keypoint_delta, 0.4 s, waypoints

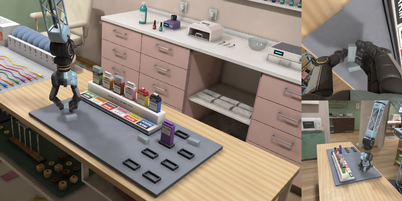R -328 797 1497, 3 100 1, 96 -4 26, 19, tips 0 -22 175, 30 19 178, 0 21 178, -30 20 178. Camera 1692, 3 44 90, 100 -8 0

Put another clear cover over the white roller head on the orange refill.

R507453505514498503485500497t500509497i500495499m500494498r500495499
